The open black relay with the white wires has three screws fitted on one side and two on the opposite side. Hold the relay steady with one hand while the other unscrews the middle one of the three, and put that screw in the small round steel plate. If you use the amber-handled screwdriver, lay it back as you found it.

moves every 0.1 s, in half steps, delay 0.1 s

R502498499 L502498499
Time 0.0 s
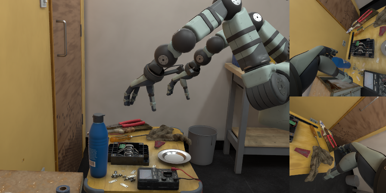C516 R541594589500600499423501563080t513490603i518589604m503590605r489590602e614515598 L502581508500600500577501436081t513510603i518411604m503411605r489410602e567500517

hold
Li501500500r500509501
R504500501 Lm501500500r500536496
L504498501i502500500m502500500r502554473
Lr502545457
Lr502523461
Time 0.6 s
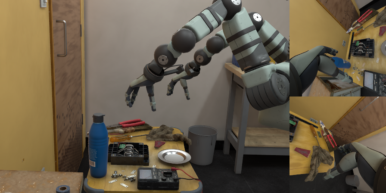C516 R541594589501600500423501563080t513490603i518589604m503590605r489590602e614515598 L502581508500600500577500436081t513510603i519411604m504411605r489444598e567500517

hold
Lr500501493
Lr500500496
Rm500499500 Lr500499497
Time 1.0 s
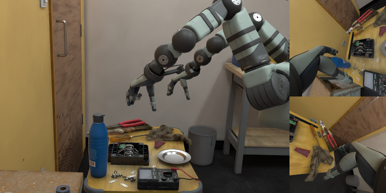C516 R541594589501600499423501563080t513490603i518589604m503590605r489590602e614515598 L502581508500600500577500436081t513511603i520411604m505411605r491467559e567500517

Ri498500500m500484499r500491501
Ri496500500m500463488r500464495
Ri496500500m501452468r502446473
Ri497500500m502463463r502455456
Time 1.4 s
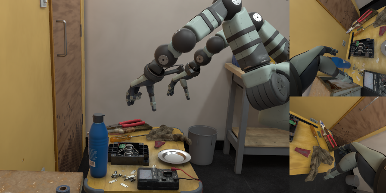C516 R541594589501600499423501563078t513490603i516589604m503573604r489578603e614515598 L502581508500600500577500436081t513511603i520411604m505411605r491466556e567500517

Rm502483472r502478459
Rr501496477
Rm500498494
Rm500500496r500500497 Li500502501
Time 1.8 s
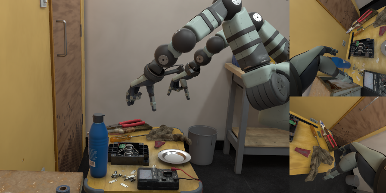C516 R541594589501600499423501563061t513489603i513589604m505537567r491533558e614515598 L502581508500600500577500436081t513511603i520411604m505411605r491466556e567500517

R499500498501498502500t500503501i500497501 L498502509500502500500t500496501i500506501m500504500
R494506493501494502500t500507501i500493501 L493510521502504499500t500493501i500510501m500507500
R485514485501488504500t500510501i500490501m500500499 L487524541503506497500t500490501i500511500m500510500
R475522478502482508500t500511500i500490500 L478536562505510496500t500489500i500511500m500511500
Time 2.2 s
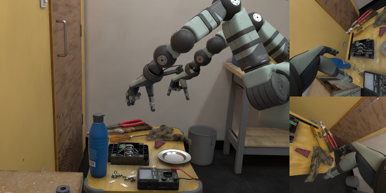C516 R540595588500600500421500562056t513492604i513586605m505537563r491533555e614515598 L501582510500600501576501435079t513507604i520417606m505414605r491466556e566500517

R469528471503478510500t500511500i500490500 L470546579505514496500t500489500i500510500m500511500
R464534469503474512500t500511500i500490500 L467550588505516496500t500489500i500510500m500511500
R461536465503472512500t500511500i500489500 L467552590507516496500t500493500i500504500m500510500
R461538463503470512500t500511500i500489500 L468552592507516496500t500494500i500504500m500505500
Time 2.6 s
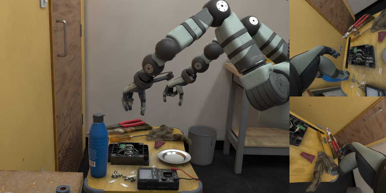C516 R533600583494600501413494549036t513505604i513573605m505537562r491533555e610519597 L495591525503600504570500429053t513494604i520430606m505427605r491466556e559506521

R461536463503470512500t500505500i500495500 L467552590507516496500t500495500m500504500
R461536465503470512500t501520496i501480496m500500498r500501498 L467552590507516496500t500488499i500507499m500505499r500500498
R462536467503470512500t500498500i500499500m500499500r500501500 L467552590507514494500t499500500i500501500m500502500r500500499
R461536465501472512500t500499500i499500500m500500501r500500501e475552513 L467550590507514496500t500495500i500503500m500504500
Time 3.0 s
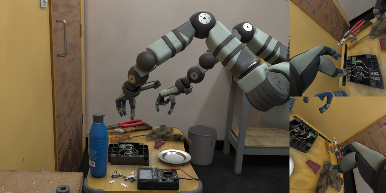C516 R524609575486599501405486529019t513517604i513561605m505537562r491534555e605526596 L488602544508599508561502421039t513487604i520435605m505434605r491466556e549517524

R461538465501472512500t499495502i499507502m500500501e474566524 L467552588507516496500t500504500i500498500m500499500
R461538465503470512500e475570522 L469552588505516496500t500502500m500499500
R462538467503472512500t500501500e479568514 L471552581505514496500i500498500
R464536467503474512500e480572512 L474550572506512498500
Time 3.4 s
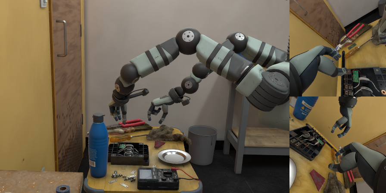C516 R515617568478598499403478509019t513517605i513561605m505537562r491534556e600537599 L481613563513598511552502415038t513486604i520436605m505435605r491466555e539531526

R467538472503478510500e482576509 L479550558506508498500
R468540476502480508500e485570500 L485550550504506499500
R472542481502484506500e485566490 L488548545504506499500
R477538484502488506500e490558488 L489546543502506499500
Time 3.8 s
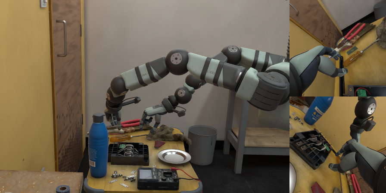C516 R507625561472596497404472492018t513518604i513561606m505537562r491534556e597552600 L476625576517598513546504411039t512487604i520435605m505435605r491466555e533549526

R484530486e493552490 L491538536502506499500
R489520491499496502500e498540494 L494526524
Re499524496 L496510509e500570484
R501502498501498502500
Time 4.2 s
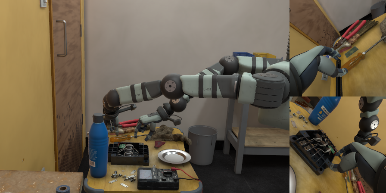C516 R503632558470595495406469487018t513518604i513561606m505537562r491534556e595561598 L473633584518597513542504410039t512487604i520435605m505435605r491466555e530569522

hold
L506494498
hold
hold
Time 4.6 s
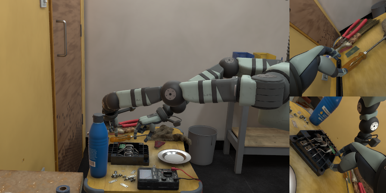C516 R503632558469595495406469486018t513518604i513561606m505537562r491534556e595562598 L472634584518597514542505410039t512487604i520435605m505435605r491466555e530573521

hold
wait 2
R504496501
hold
R504496501
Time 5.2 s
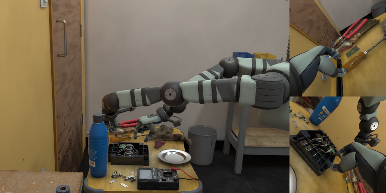C516 R503632558469595495406469486018t513518604i513561606m505537562r491534556e595562599 L472634584518597514542505410039t512487604i520435605m505435605r491466555e530573521

R504498501
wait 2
R506506498 L511510495500498500500
R510514497500502500500 L514522492
R510522497 L513528494500498500500
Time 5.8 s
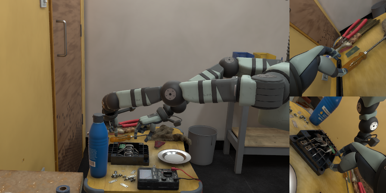C516 R503632558469595495406469486018t513518604i513561606m505537562r491534556e595562599 L473634584518597514543505410039t512487604i520435605m505435605r491466555e530573521

R506522500 L510528497
R502518501 L508524498
R502512499 L505516496
R502506499 L506506498
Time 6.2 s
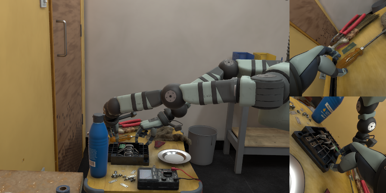C516 R504637558469595496406469487018t513518604i513561606m505537562r491534556e595565598 L474641583518597514544505410039t512487604i520435605m505435605r491466555e530576521

hold
hold
hold
hold
R504502499t500501500i500497500 L506498498t500498500i500502500m500501500
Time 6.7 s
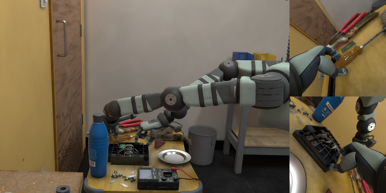C516 R504638558469595496406469486018t513518604i513561606m505537562r491534556e595566598 L473642583518597514544505410039t512487604i520435605m505435605r491466555e531578521

R504504499t500505500i500494500e500520500 Lt500495500i500505500m500505500
R502504499i500494500e504520505 Lt500495500
Ri500493500e504516505 Lt500495500i500505500m500505500
R502500501t500504500i501493500 Lt500496500i500505500m500505500
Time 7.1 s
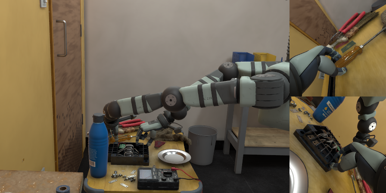C516 R504639557469595496406469486012t513522604i513556606m505536562r491534556e595568599 L473642583518597514544505410031t512483604i520439605m505439605r491466555e531578521

Rt500504500i501493500 L508498498t500496500i500505500m500505500
Rt500504500i500499499 Lt500496500i500505500m500505500
Rt500504499i501492498r500500499 Lt500496500i500505500m500505500
Rt501512496i502484494m500500498r500500498 Lt500501500i500505500m500502500
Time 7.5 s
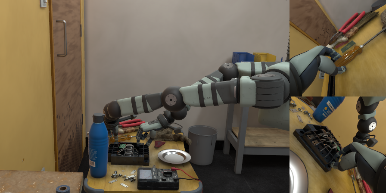C516 R504639558469595496406469486008t513524605i513553606m505537562r491534556e595569599 L473642583518597514544505410023t513479605i520444605m505444605r491466555e531578521

Rt502520492i504476490m500500497r500500497 Lt501492498i500503499m500503499
Rt502521492i504477490 Lt501483495i499506497m500506497r500500498
Rt502522492i505476490m500500497r500500498 Lt502475492i499509497m500509496
Rt501521493r500500498 Lt501486497i499506499m500506498r500500499
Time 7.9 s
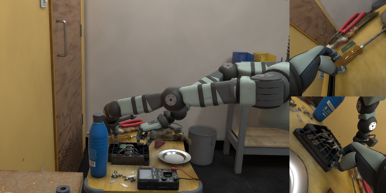C516 R504639558469595496406469487006t514525604i514551606m505537560r491534553e595569599 L473642583518597514544505410020t513478604i520446605m505445605r491466554e531578521

Rm500500497r500500498 L506494498t500499500i500501500m500501500r500500501
Rr500500498 L506492498t500503500i500500501m499500500
L505488496t500503500i500499500m500499500
Rt502521492m500500497r500501498 L505488496t500502500m500499500
Lt500502500i500499499m500498500
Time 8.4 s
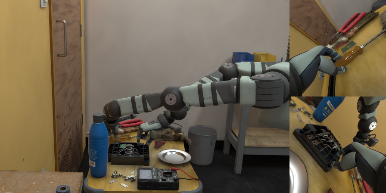C516 R504639558469595496406469486006t513525604i513551606m505537557r491534550e595569599 L473641583518597514544505410024t512481604i520445606m505444605r491466554e530577521

Lt500503500i500497500m500497500
Rt501521492m500501498r500501498 Lt500502500i500496500m500496500
Lt501500500i500496500r500500501
Lt500499500
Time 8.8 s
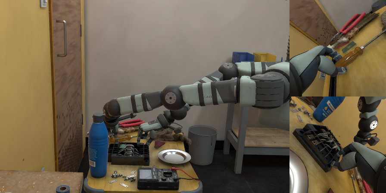C516 R504639558469595496406469486006t513525604i513551606m506537554r491535549e595569599 L473641583518597514544505410029t512483604i520442606m505441605r491466554e530577521

Lt500498500i500502500m500501500
Lt500495500i500505500m500505500
Lt500495500
Lt500495500i500506500m500505500
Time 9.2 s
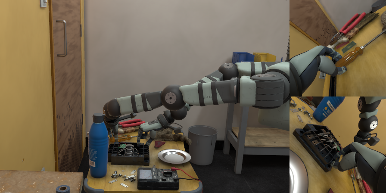C516 R504639558469595496406469487007t513525604i513551606m506538553r491535547e595569599 L473641583518597514544505410025t513480604i520443606m505442605r491466555e530577521

Lt500501500i500506500m500505500
Lt500494499i499503499m500503499
Lt501486496i499505497m500505497r500500498
Lt502477493i498507497m499507496
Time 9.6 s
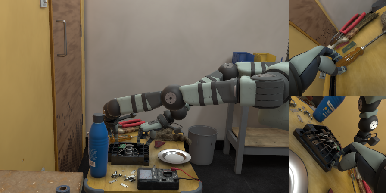C516 R504639558469595496406469487007t513525604i513551606m506538553r491535547e595569599 L473641583518597514544505410022t512480605i520446606m505446605r491466555e530577521

Li499508497r500500497
Li499510498m499509497
Lt502481494i499510497r500500498
Lr500500498
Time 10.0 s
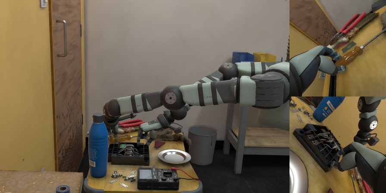C516 R504639558469595496406469487007t513525604i513551606m506538553r491535547e595569599 L473641583518597514544505410020t512477604i520445605m505445605r491466552e530577521

hold
Lr500500498
hold
Lr500499498
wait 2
Lr500499498
L508494498
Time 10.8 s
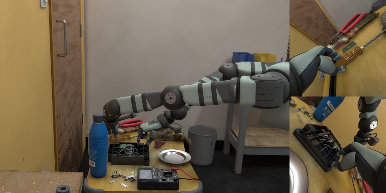C516 R504639558469595496406469487007t513525604i513551606m506538553r491535547e595569599 L473641583518597514544505410019t512478604i520446605m505445605r491465549e530577521

L508488498
L506478500501500502500e498476507
L504464501501502504500e497452511
L504454501501506510500e499440519
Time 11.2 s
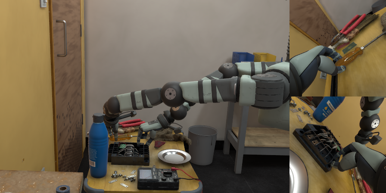C516 R504639558469595496406469486007t513525604i513551606m506538553r491535547e595569599 L473638583517597514543505410019t512478604i520446605m505445605r491465547e530574522

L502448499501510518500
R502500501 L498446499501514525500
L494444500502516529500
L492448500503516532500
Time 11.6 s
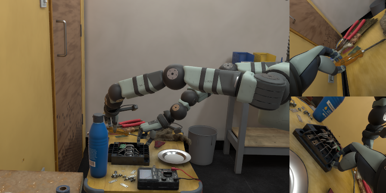C516 R504639558469595496406469487007t513525604i513551606m506538553r491535547e595569599 L472628583505599514535512407019t512477604i520446605m505445605r491465547e531560526

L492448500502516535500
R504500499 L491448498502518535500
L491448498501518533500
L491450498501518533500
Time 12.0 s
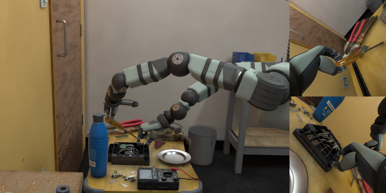C516 R504639558469595496406469487006t513525604i513551606m506538553r491535547e595569599 L468618583483597517520520404019t513477604i520447605m505445605r491465547e535549531

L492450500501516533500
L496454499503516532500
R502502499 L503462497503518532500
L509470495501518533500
